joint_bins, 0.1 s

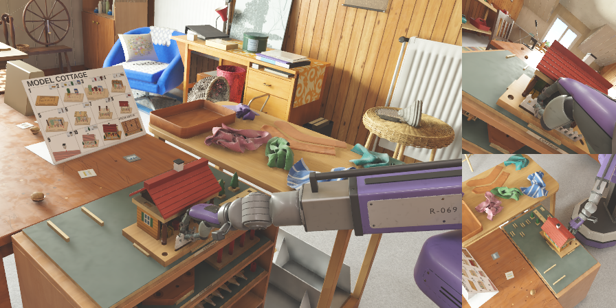R joints -51 70 77 -47 -26 64, 520 502 57, 23 20 -95, 88 37 29, 1, tips 18 54 115, 24 70 123, 7 70 124, -8 31 79, -18 32 70. Torso joints 653. Base. Camera -225 813 692, 80 -42 -43, -42 -90 10

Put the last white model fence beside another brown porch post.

127 129 130 131 125 125 0 128 128 128 128 128 128 128 128 128 128 128 128 128 128 128 128 128 128 128
